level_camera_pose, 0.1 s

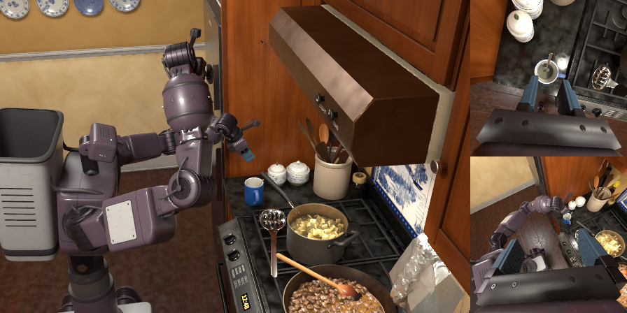R -129 530 1391, 12 61 79, 99 -1 -14, 94. L 43 997 1727, 48 87 12, 25 0 -97, 36. Camera 2139, 0 50 86, 100 1 0
R468633598512561579599499486094 L511749682548587512525500403036

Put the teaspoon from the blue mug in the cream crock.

L512751682549587512525499403036
